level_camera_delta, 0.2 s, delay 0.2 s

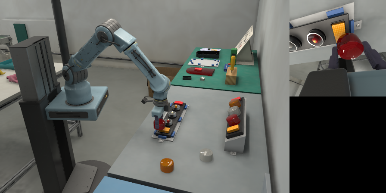R 53 640 1086, 0 100 0, -35 0 -94, 54. Base. Camera 719, -2 42 91, 100 4 0

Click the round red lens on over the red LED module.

R544497564500500500491 B500500500
